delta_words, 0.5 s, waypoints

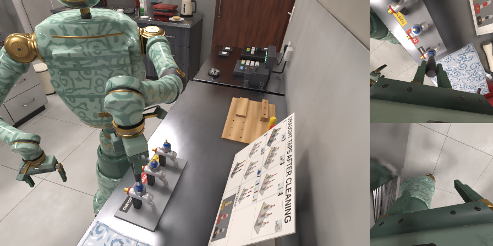R -539 738 547, 0 100 0, -97 0 -24, 110. L -118 439 381, -1 100 1, 44 1 -90, 26. Base. Camera 1561, 1 61 79, 100 -2 0

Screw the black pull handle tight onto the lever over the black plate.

R right 0 L down 2 tipaway 0 open 12 B500500500
